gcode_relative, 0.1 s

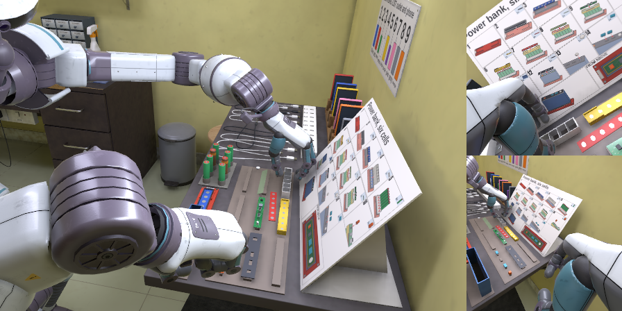R 755 -355 169, -17 25 -95, 85 52 -1, 11, tips 24 36 133, 26 80 135, 9 54 92. L 877 138 53, 4 0 -100, -100 0 -4, 32, tips 22 -31 153, 30 -84 155, 6 -84 155. Base. Camera 855 -712 578, -14 86 -50, 98 18 4

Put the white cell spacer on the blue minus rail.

T2 G91 G1 X-1.4 Y0.6 Z-6.0 A0.0 B0.0 C0.0 S32.2
